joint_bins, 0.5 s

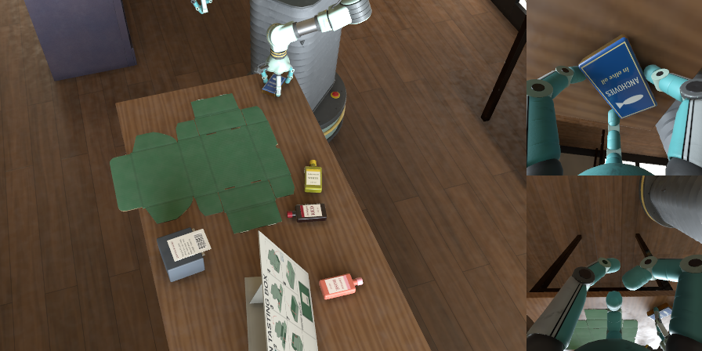R joints 113 48 -102 119 -108 106 109, 420 -220 150, 0 0 -100, -29 96 0, 9, tips 0 0 146, 16 10 108, -16 9 108. L joints 106 32 -121 99 -102 78 -47, 510 178 19, 0 0 -100, 6 -100 0, 77, tips 0 48 147, 39 -23 146, -39 -23 147. Torso joints 246. Base. Camera 1950 954 1586, -52 -30 -80, -51 86 1

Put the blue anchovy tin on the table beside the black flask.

128 128 128 128 128 128 128 16 128 128 128 128 128 128 128 128 128 128 128 128 128 128 128 128 69 128 106 123 106 142 121 150 142 121 128 128 128 128
